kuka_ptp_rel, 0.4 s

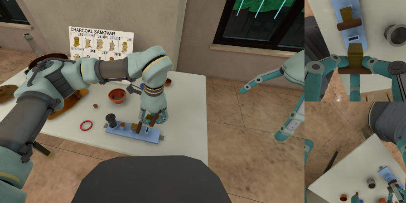R joints 127 67 -93 129 -107 132 103, 312 -312 312, 0 0 -100, -7 100 0, 142, tips 0 -82 147, 71 41 147, -71 41 147. L joints 85 12 -81 109 -136 124 54, 407 -12 139, 0 1 -100, 100 2 0, 23, tips 0 20 146, 17 -10 146, -16 -10 145. Torso joints 256. Base. Camera 104 -4 571, 67 -1 -74, -2 -100 0

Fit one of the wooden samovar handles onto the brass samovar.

L: PTP_REL {A1 5.91, A2 -0.02, A3 0.19, A4 -0.68, A5 5.96, A6 -0.61, A7 -13.25}
L: GRIP(8.1)
L: SET_index({index_x 1.0, index_y 0.0, index_z 0.0})
L: SET_middle({middle_x -1.0, middle_y -1.0, middle_z 0.0})
